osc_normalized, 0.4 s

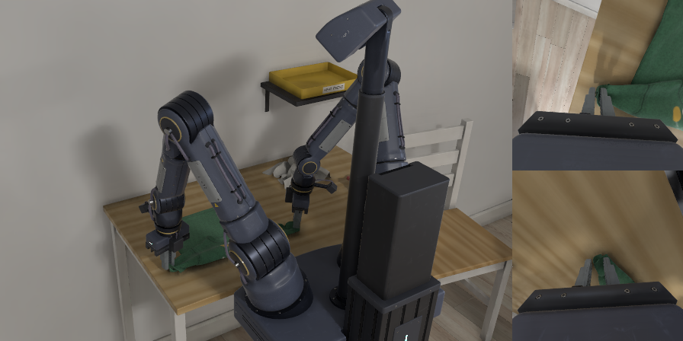R 358 -117 30, 13 0 -99, -82 57 -11, 22. L 357 308 30, 14 0 -99, 26 -97 4, 9. Base. Camera -839 767 985, 75 -46 -47, -52 -86 2

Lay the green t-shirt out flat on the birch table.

[-0.001, -0.100, 0.036, 0.000, 0.000, 0.000, 0.55, 0.001, 0.098, 0.038, 0.000, 0.000, 0.000, 0.59, 0.000, 0.000, 0.000]
